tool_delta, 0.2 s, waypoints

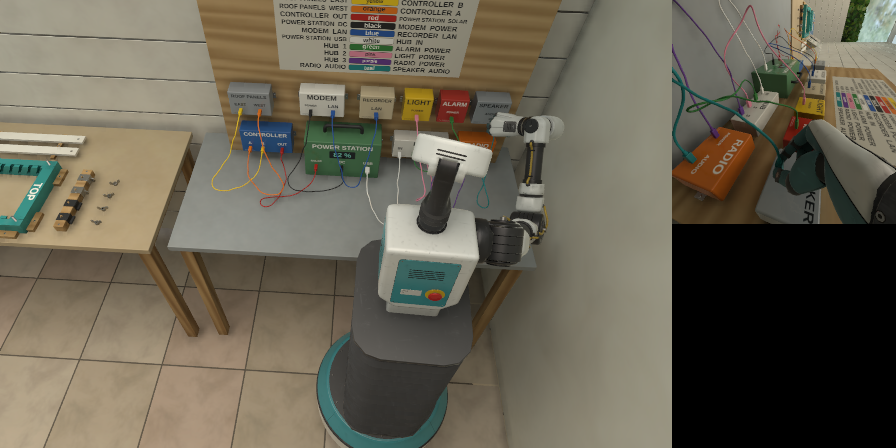R 564 1066 1226, 2 62 79, -100 0 2, 1, tips 15 35 124, 16 57 126, 6 45 64, -10 43 57, -22 42 51. Base. Camera 2168, 1 80 60, 100 -1 0

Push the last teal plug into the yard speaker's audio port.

R497503505502497502499t501509498i501491497m500500500r500500500l500500500 B500500500
